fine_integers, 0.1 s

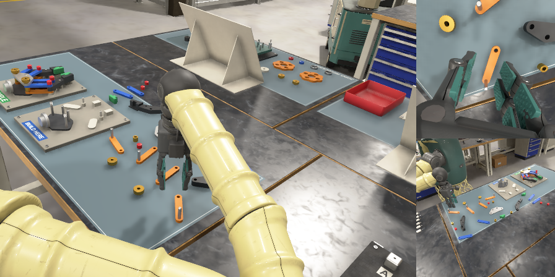R 460 -452 90, 0 1 -100, 36 -93 -1, 40. Base. Camera -188 -677 648, 82 19 -54, 28 -95 9
45957,-45183,9008,-30795,-5810,-38,4005,0,0,0

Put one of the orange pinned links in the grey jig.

45344,-46650,8358,-30890,-5782,85,4006,-1,0,0
